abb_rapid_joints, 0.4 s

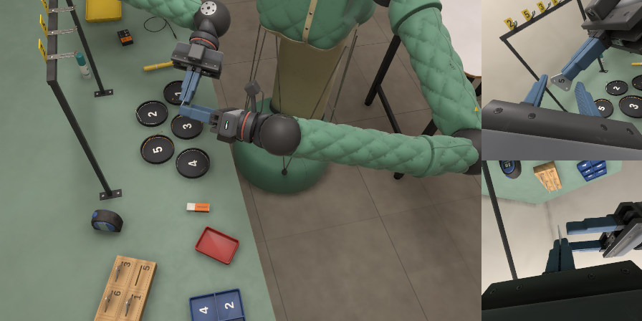R joints 95 42 -89 130 -156 77 -98, 749 -33 1171, 93 21 -31, -24 97 -5, 1. L joints 71 45 -65 109 132 -30 87, 769 -8 1165, 12 -99 -8, -73 -3 -68, 50. Torso joints 644. Camera 1231 341 1853, -49 -23 -84, -48 88 4
T_ROB_R: MoveAbsJ [95.2,41.9,-89.4,130.4,-156.2,76.7,-98.2], vmax, fine, tool0;
T_ROB_R: g_MoveTo 1.0;
T_ROB_L: MoveAbsJ [70.6,44.8,-65.4,109.2,131.6,-29.6,87.0], vmax, fine, tool0;
T_ROB_L: g_MoveTo 50.4;
Set_torso [643.9];

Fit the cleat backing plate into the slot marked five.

T_ROB_R: MoveAbsJ [95.2,42.0,-89.4,130.4,-156.2,76.7,-98.3], vmax, fine, tool0;
T_ROB_R: g_MoveTo 0.0;
T_ROB_L: MoveAbsJ [78.6,42.1,-69.3,102.5,132.7,-48.1,86.8], vmax, fine, tool0;
